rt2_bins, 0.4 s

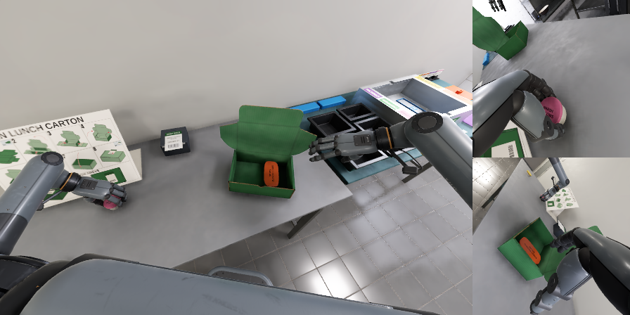R 517 -249 991, 30 22 -93, -13 97 19, 96, tips 17 -13 122, 29 105 124, 6 107 124, -18 107 121. L 319 518 823, -1 0 -100, -22 98 0, 46, tips 17 -14 123, 26 -75 125, 6 -78 125, -15 -71 121. Base. Head 8 52. Camera 124 11 1446, 61 9 -79, 14 -99 0

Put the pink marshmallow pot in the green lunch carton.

0 128 128 128 128 128 128 0 128 128 128 128 128 128 128 128 128 128 128 128 128 128 131 128 128 128 174 128 127 128 128 129 128 128 129 128 128 129 128 128 128 128 128 128
